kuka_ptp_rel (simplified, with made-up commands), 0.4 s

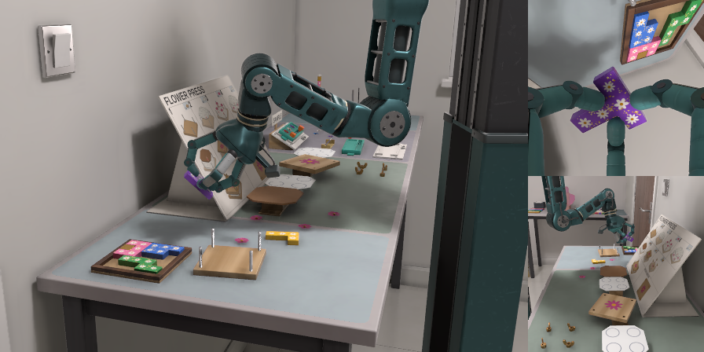R joints -14 -3 121 -20 -112 -23, 452 46 120, 68 8 -72, 57 55 61, 27, tips 0 -21 136, 21 12 136, -17 10 136. Torso joints 766. Base. Camera 351 1127 449, -2 -96 -28, -100 2 1

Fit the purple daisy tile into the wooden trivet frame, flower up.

PTP_REL {A1 -7.90, A2 9.11, A3 -10.91, A4 -11.79, A5 0.18, A6 -21.51}
GRIP(12.2)
SET_index({index_x -1.0, index_y 1.0, index_z 0.2})
SET_middle({middle_x 0.0, middle_y 1.0, middle_z 1.1})
